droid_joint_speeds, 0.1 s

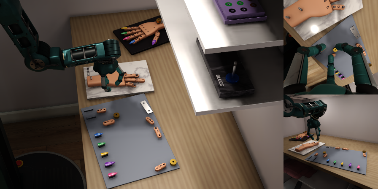R joints 4 9 91 35 -114 60, 426 40 134, 15 1 -99, 55 -83 7, 33, tips 0 -25 153, 21 12 153, -21 12 153. Torso joints 836. Base. Camera 336 -1238 1389, 12 69 -72, 99 -16 0

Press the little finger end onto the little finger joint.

[0.19, 0.03, -0.66, -0.28, 0.06, -0.47, 0.78, 0.000, 0.000, 0.000, 0.000, 0.000, 0.000, 0.000, 0.000, 0.000, 0.000, 0.000, 0.000, 0.00]
